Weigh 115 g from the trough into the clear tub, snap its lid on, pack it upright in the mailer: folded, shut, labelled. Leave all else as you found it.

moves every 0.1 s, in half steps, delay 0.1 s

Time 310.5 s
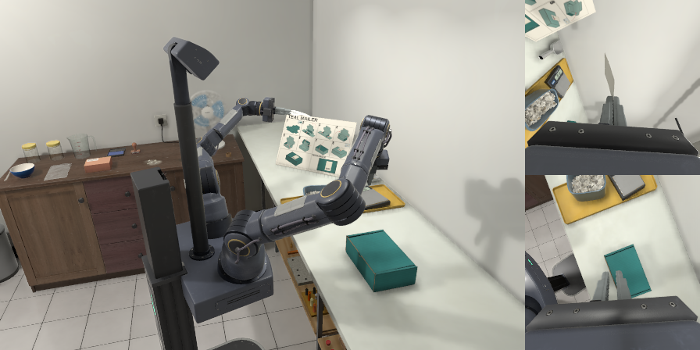C525 R574653549502594534600500493012e536621463 L523637714597509476509400498000e420664675

B493468506
B494474505
B495480504
B496486503
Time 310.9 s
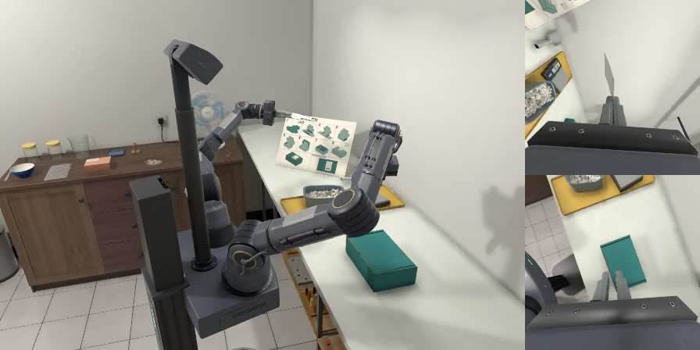C525 R577653537502594534600500495012e541621452 L523637702597509477509400498000e421664661

B498491502
hold
hold
hold
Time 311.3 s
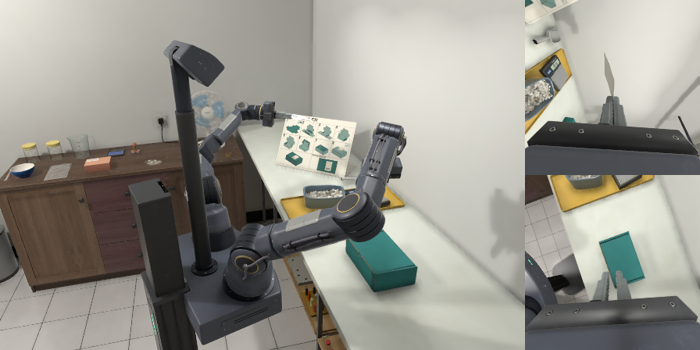C525 R578653534502594534600500495012e542621448 L523637699597509478509400498000e421664656

hold
hold
hold
hold
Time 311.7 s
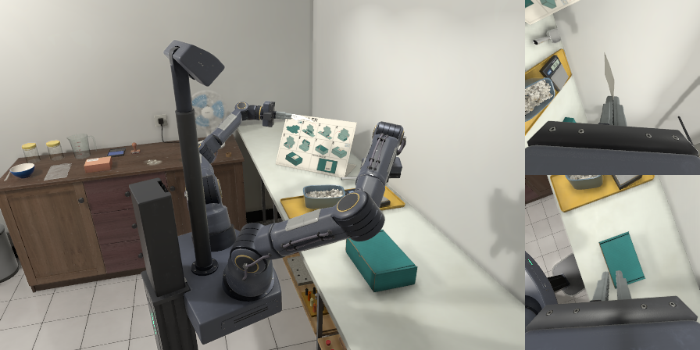C525 R577653534502594534600500495012e542621448 L523637699597509478509400498000e421664657

L512512459500502500500
L524528418500504500500
L530536398500504500500
L531534401500504500500e474534493
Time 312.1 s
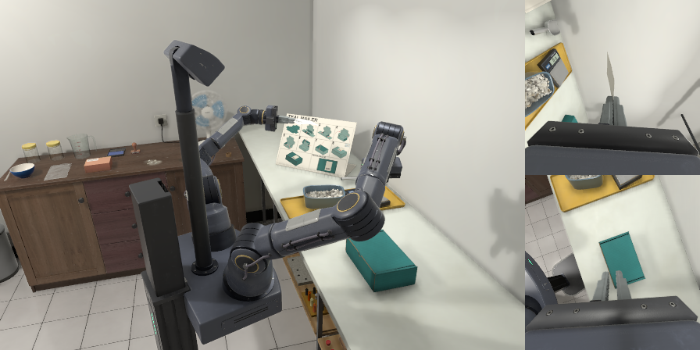C525 R577653535502594534600500495012e542621448 L527641688597509476509400498000e417667656

L531534401500506500500e483534494
L530534403500506500500e489530495
L530534403500506500500e491520495
L529534405500506500500
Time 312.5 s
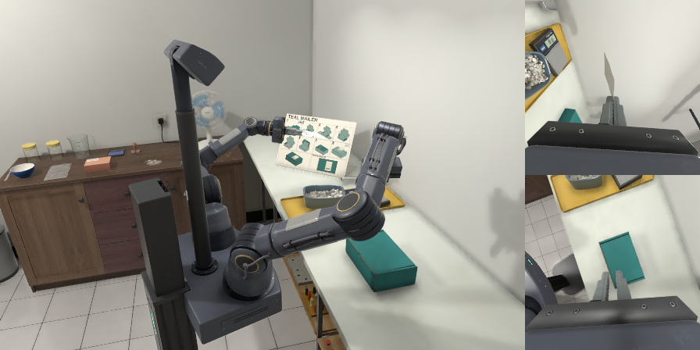C525 R578652535502594534600500495012e542621448 L534649668596509473509400498000e412673654

L531536401
L531534401500504500500
L529534400500506500500e508506502
L530534403500506500500
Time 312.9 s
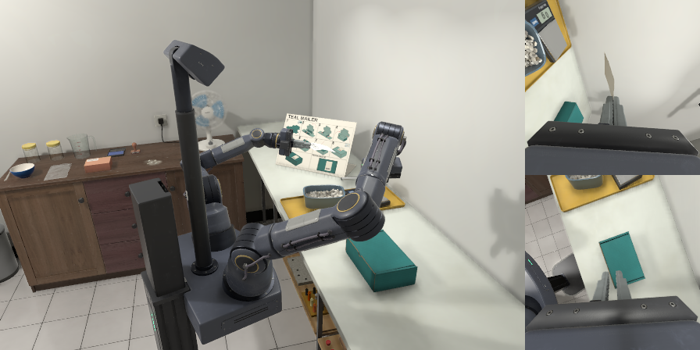C525 R578653534502594534600500495012e542621448 L540656648595509470509400498000e410675654

L530534403500506500500
L530534403
L529534405500506500500
L530534403
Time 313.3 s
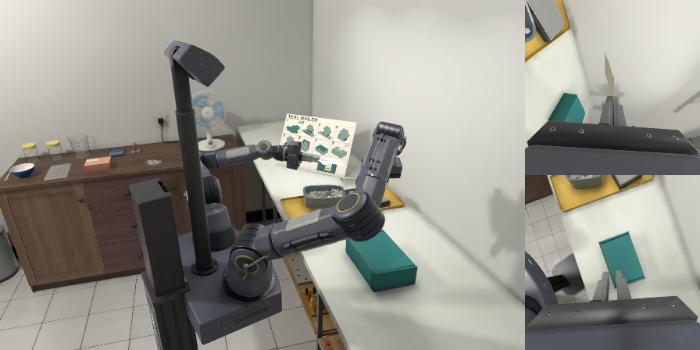C525 R578653534502594534600500495012e542621448 L547664627594509467508400497000e414672655

L530534403500506500500
L529534405
L530536403502506501500
R500504496498498499500 L531534401
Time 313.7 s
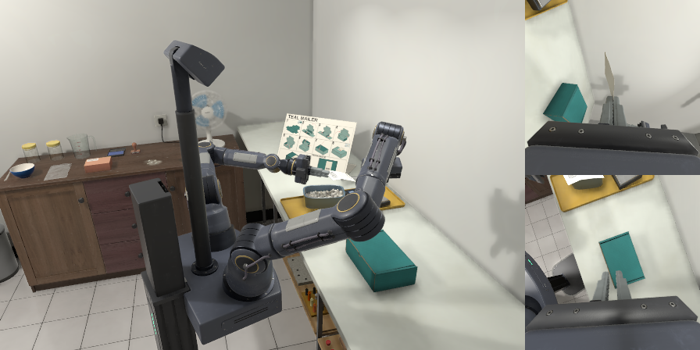C525 R578653534502594534600500495012e542621448 L554672607592509463508400497000e425662657

R515534480491494500500 L529534405500504500500e601430487
R531564466482488500500 L527534404500504500500e607448481
R539580459479484498500 L530534407500506500500e607468476
R539580459477484497500 L529534405e609482471
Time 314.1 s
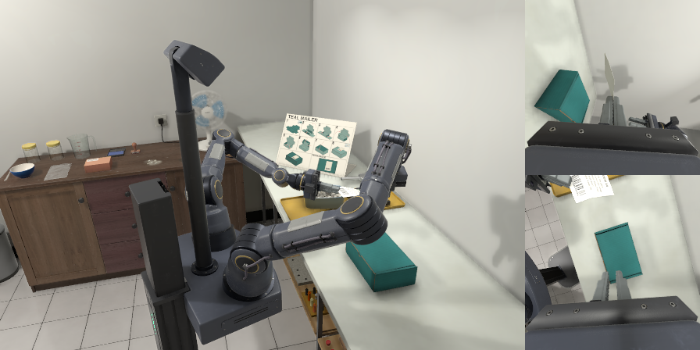C525 R582662530500597526600500501012e544623449 L560679587591509460508400497000e445648655

R538584457476484499500 L529536400500504500500e613498464
R540580457477484497500 L529536400500504500500
R540580457477484497500 L531536401500506500500
R536574460477484497500 L531538401500506500500
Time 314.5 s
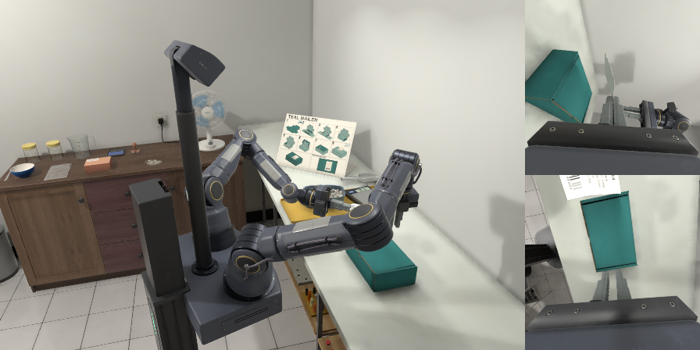C525 R590677522499599511599499512012e548630450 L566686569590508457508400497000e468647648

R522548475485490499500e517526511 L529538405500506500500
R506514492e509514505 L525536412
L524538413500504500500
L523538415
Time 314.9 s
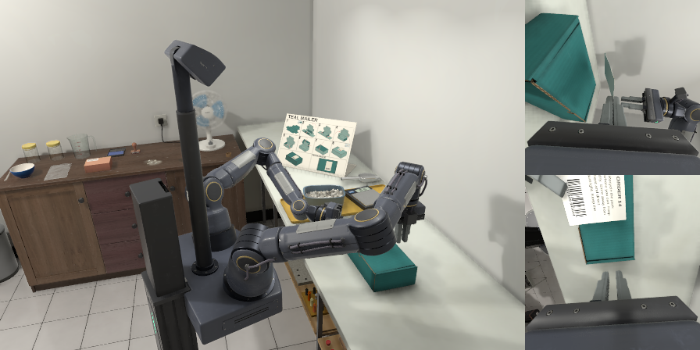C525 R595688517499600500598501519012e551634452 L573694549588508454508400496000e487654637

L516524447500502500500
L504508479
hold
hold
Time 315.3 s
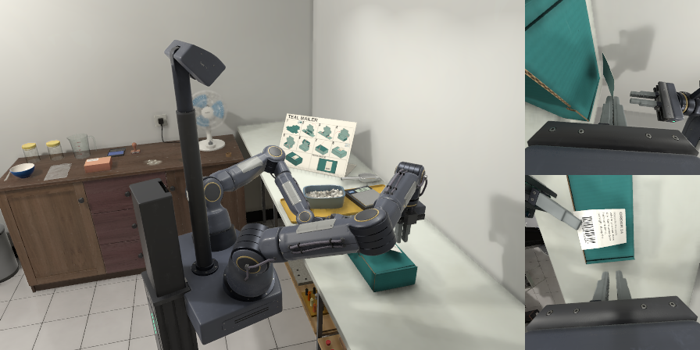C525 R595688517500600500598500519012e551634452 L577700537587508452507400496000e497660628

hold
hold
R496498503 L498498504
hold
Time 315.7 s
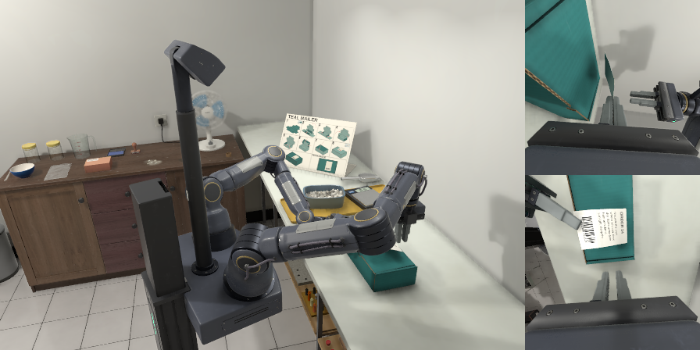C525 R595688517500600500598500519012e551634452 L577700537587509452508400496000e497659629

L496496503
hold
L497498501
hold
R499506515 L497506501
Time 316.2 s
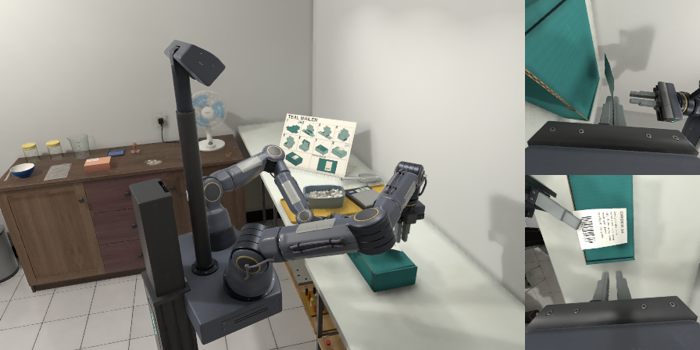C525 R595688517500600500598500519012e551634452 L577700537587508452508400496000e496659629

R505520543 L498520499
R507530564 L499532497
R510534573 L498536499
R509534570501498498500e529532562 L497534501
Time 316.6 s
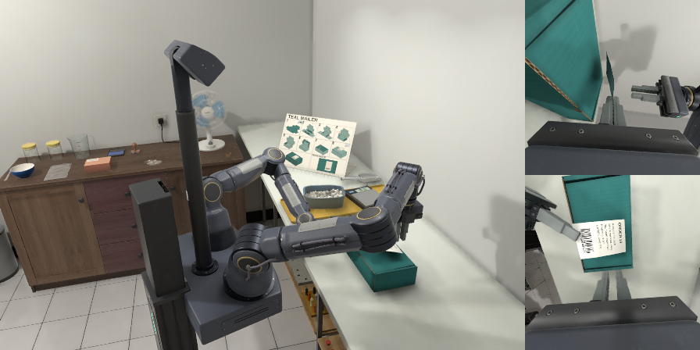C525 R596691522499600500598501519012e555636458 L577703537587509452508400496000e497663629

R510534568e526534563 L497532501
R507544553e520532549 L496526498
R502560526e513532523
R498568504e510536503
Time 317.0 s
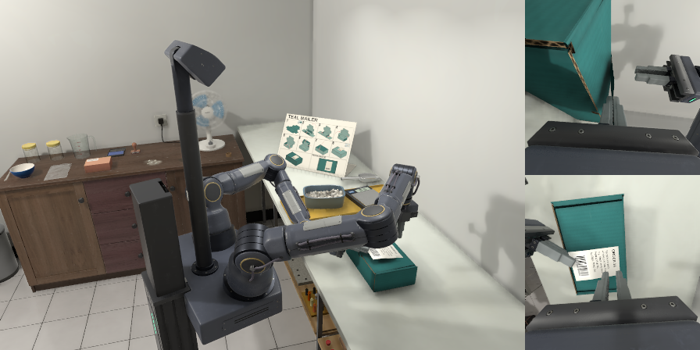C525 R599699537500600500598500520012e560643470 L577710537587508452507400496000e497669628

R496566498e509536500
R497552501e506528501
R497538501e505522503
R496522498
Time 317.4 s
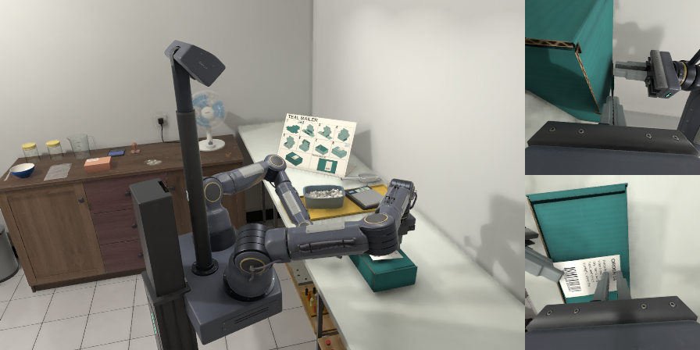C525 R599714539500600500598500520012e561649470 L577711537587508452508400496000e497670628

R496514498
R498514499497500501500
L498500499502500501500
hold
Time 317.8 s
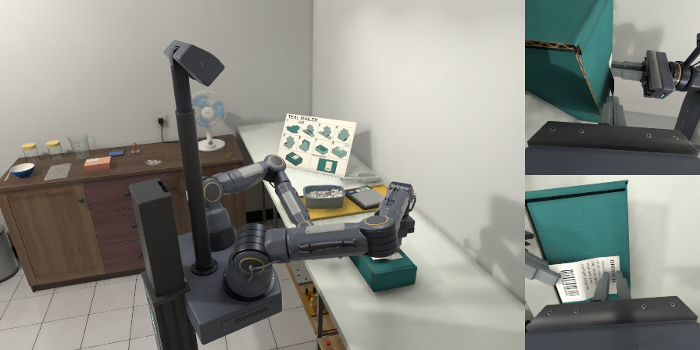C525 R599715539501600501598499520012e561650470 L577711537588508452507400497000e497670628

hold
hold
L498498499503500499514
hold
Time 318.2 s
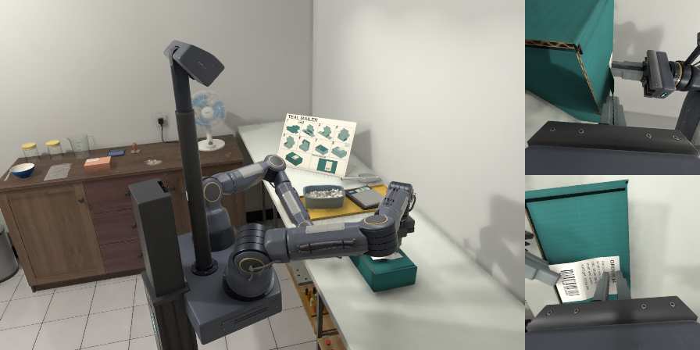C525 R599715539501600500598499520012e561650470 L577711537588508453508400497000e497670628

hold
hold
hold
hold
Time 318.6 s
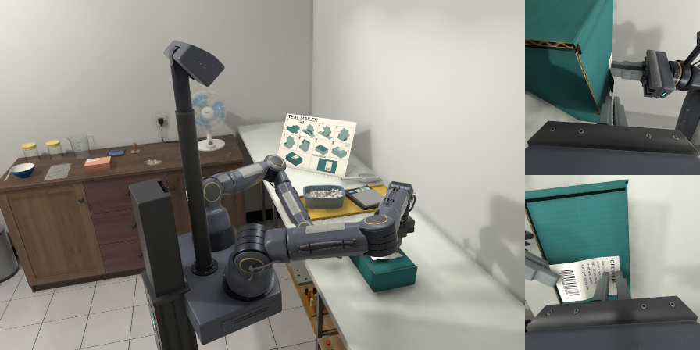C525 R599715539501600500598499520012e561650470 L577711537588508453507400496003e497670628

hold
hold
R497506496 L486502506
R497494496 L465500520
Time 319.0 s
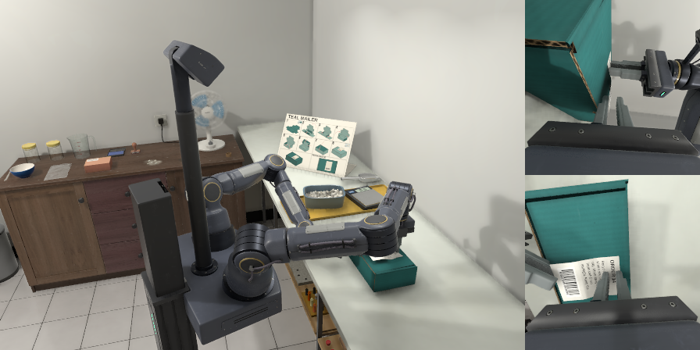C525 R599715539501600500598499520012e561650470 L577711537588508453507400495014e497669628

R479488494 L444494530
R441488488 L434484536
R433500486e491492464 L430468536
R462516492 L426454539
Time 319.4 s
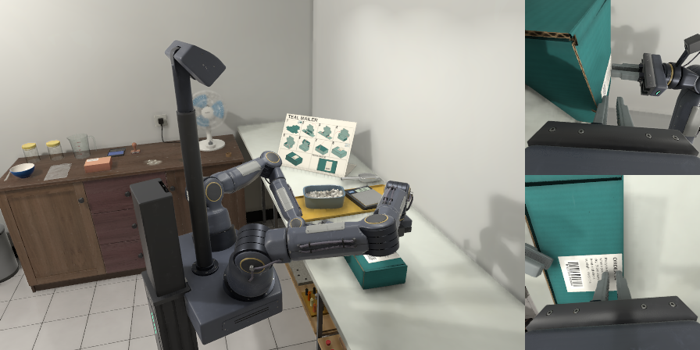C525 R594714538500600500598500520012e560647467 L568709542588509453508400495014e492667634

R489522499 L425446540
R497514501 L424442542
R497506501 L440454534
R497494501 L471476517
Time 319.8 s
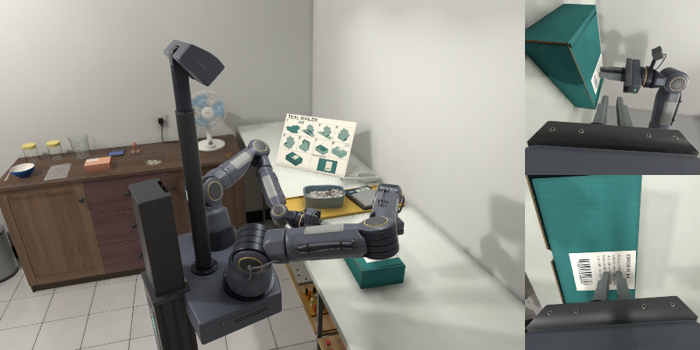C525 R589715537501600500598499520012e560648465 L552699550588509453508400495014e479656643

R486488497
R468488493
R454492490e493494478
R449496490
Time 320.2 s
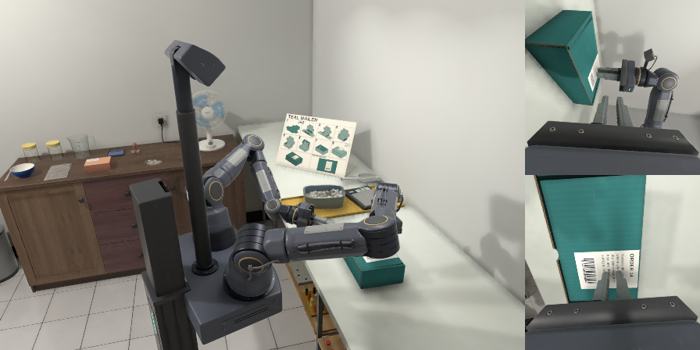C525 R587714537500600500598500520012e559646463 L548696553588509453508400495014e475653645

R461506493
R481518497
R494522499 L498500499
hold
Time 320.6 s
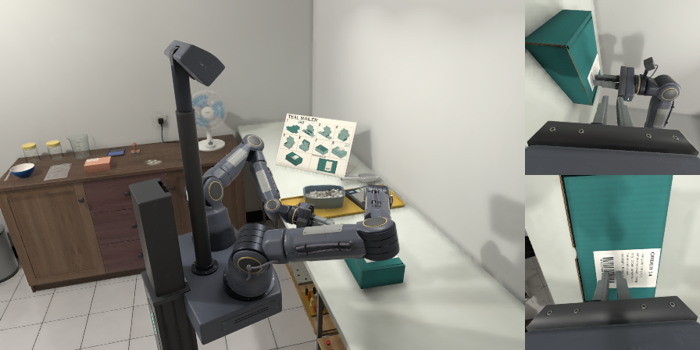C525 R579715535500600500598500520012e558645460 L548696552588509453507400495014e475653645

R498498499
R498472499
R498460499
R496470498
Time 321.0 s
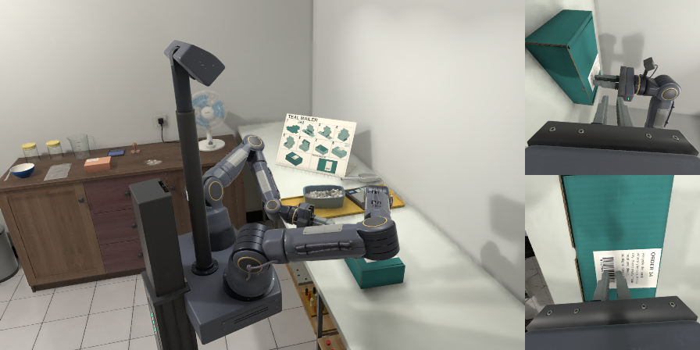C525 R579714535500600500598500520012e558644460 L548696552588509453508400495014e476653645

hold
hold
hold
hold
hold
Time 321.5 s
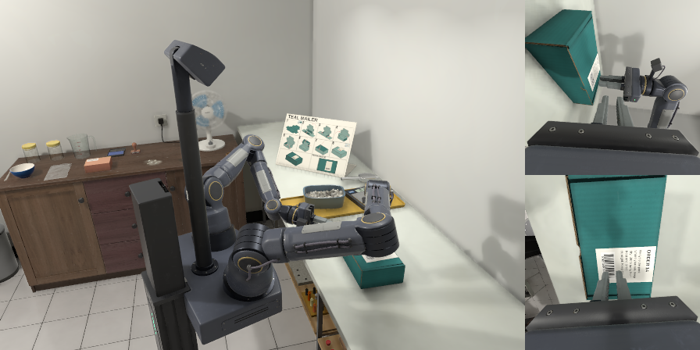C525 R579710535500600500598500520012e557642460 L548696552588509453508400495014e476653645

hold
L498500499
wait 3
R486482466500500500540e486492466 L498498499500500500540
R472462432500500500540e468476434 L498498499500500500540
R466454413500500500540e453464420 L496498498500500500540
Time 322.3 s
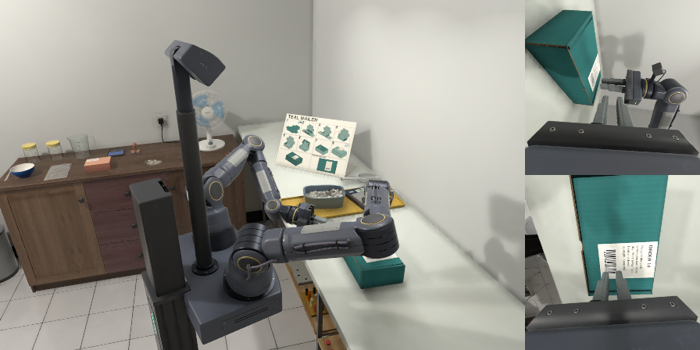C525 R577708530500600500598500520012e556641458 L549696552588509453508400496014e476653645

R467454416500500500540e447462423 L496500498500500500540
R467454416500500500540e441464427 L497500501500500500540
R467454416500500500536e436464431 L497498501500500500527
R467456416e430466435
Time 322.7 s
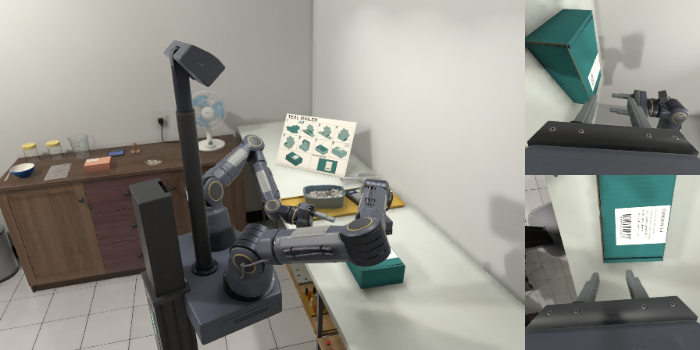C525 R571699514501600500598499520048e545633441 L548696552588509452508400495054e476653645

R469458421e431468442
R480474451
hold
R498500499499500502500
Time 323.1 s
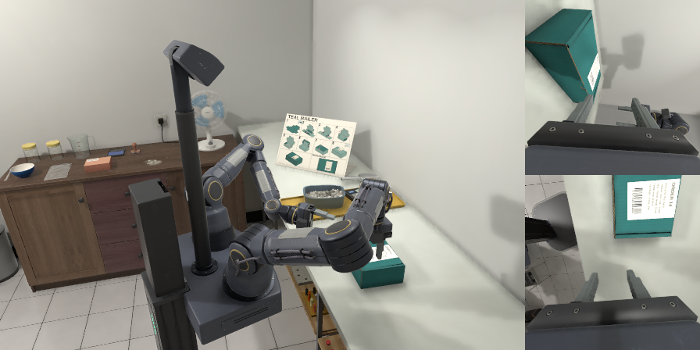C525 R566691499501600501598499520053e531627429 L548696552588509452508400495070e475653645

hold
L498498499
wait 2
R497498501
hold
R500500504500500500470 L499500502500500500460
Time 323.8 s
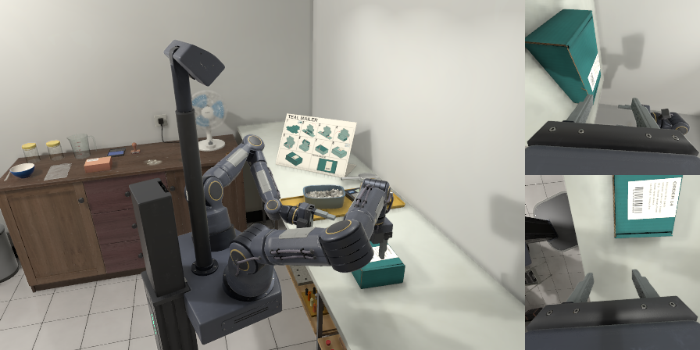C525 R566692499500600500598500520070e531627429 L548696552588509453508400496070e476653645

R512508529 L512510511504500506460
R524518558500502500500 L527520523507500513460
R532524573500504500500 L535524529509500518460
R532524573501504498500e561530561 L534522531509500518460
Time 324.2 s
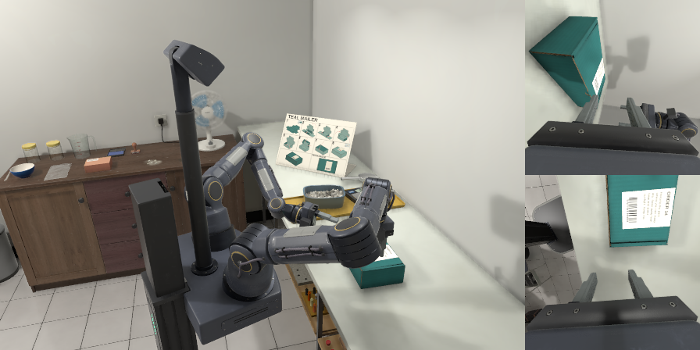C525 R570694507499600500598501519050e537628434 L552699555587516453514401492044e475650645

R531522570501504498500e557534561 L533522528510500516463
R533524571501504498500 L533524528510500516500
R531524570501504498500 L533522528511500519500
R529524566 L532522530509500518500
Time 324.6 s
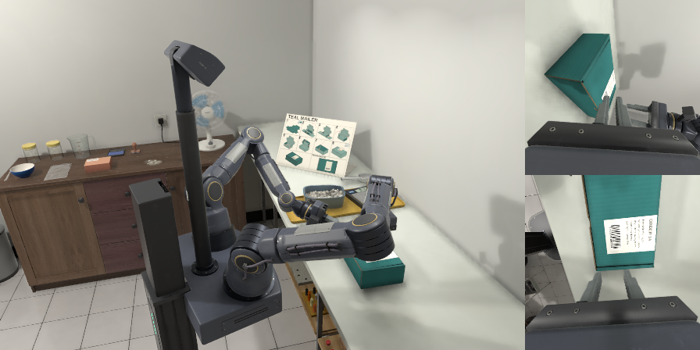C525 R577700522500600500599500516040e549635447 L560704561584530454526405486004e476643643

R527530561500502500500 L527520525508500515500
R524536550 L518520518506500510500
R517538540e524536541 L509518509
R512538533e519534532 L501522503
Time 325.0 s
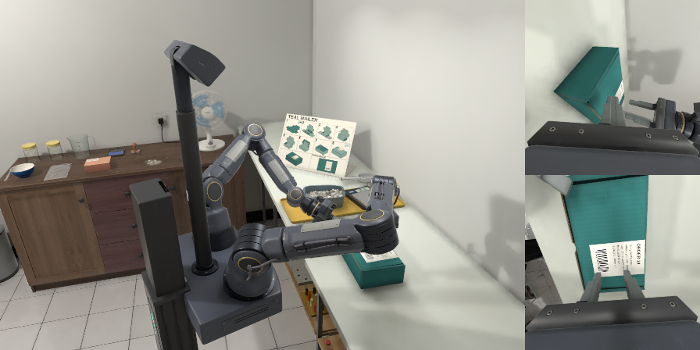C525 R583707534499600500599501515040e556640460 L566709566580540456535408481000e477638640

R506534519e512526520 L497522501
R501526507e507518508 L498518499500500500500
R498518499 L496510498
R498510499
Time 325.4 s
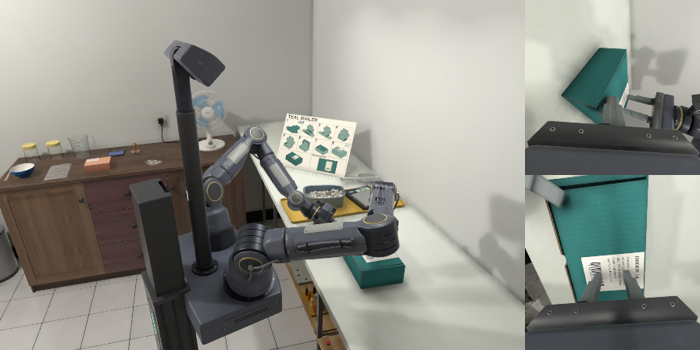C525 R584713538499600500599501515040e559645464 L566713566580540456535408481000e479642641

R498506499
R498504499
hold
hold
L500502500
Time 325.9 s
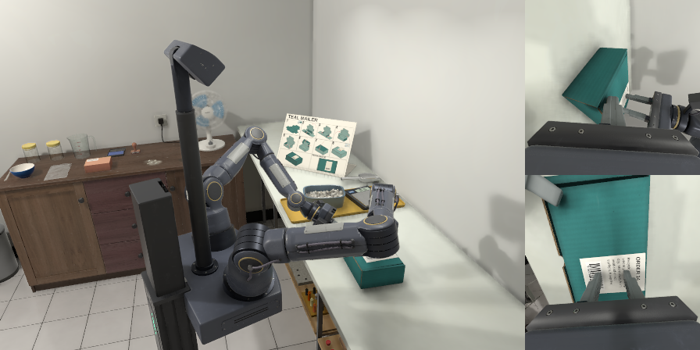C525 R584715538500600500599500515040e559646464 L565713566580540456535408481000e479642641

hold
R495502502500502500500 L498502499
R490502506
R485502508
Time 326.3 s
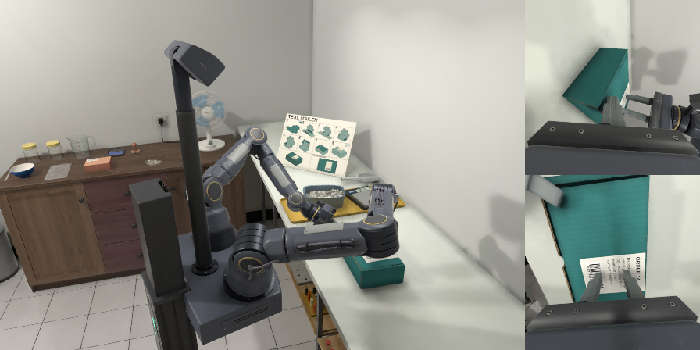C525 R584715538500600500599500514040e559646464 L566714566580540456535408481000e479643641

R484502510
R485502508
R484502510501502503500
R481502511
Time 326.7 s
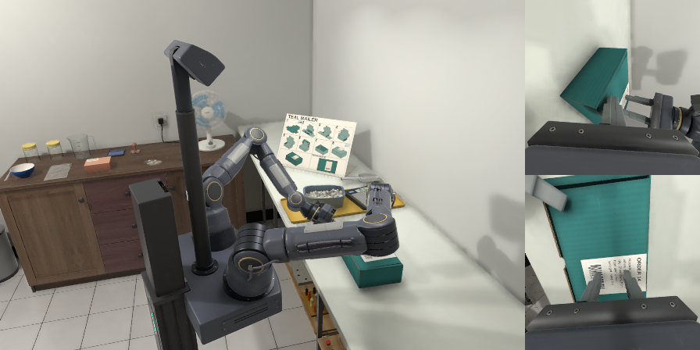C525 R582715539501600500599499513040e559646465 L565714566581540456535408481000e479643641

R484502510
R487502507
hold
hold
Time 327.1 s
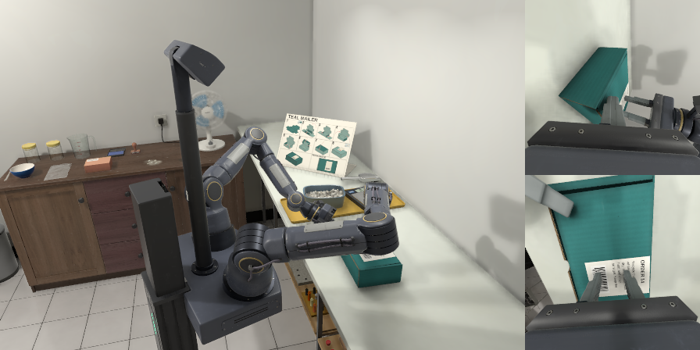C525 R580715541501600500599499512040e560645466 L565714566581540456535408481000e479643641

hold
R494476499 L498474499
R489452490500500500530e492480489 L493450501
R476442463500500500500 L475436510
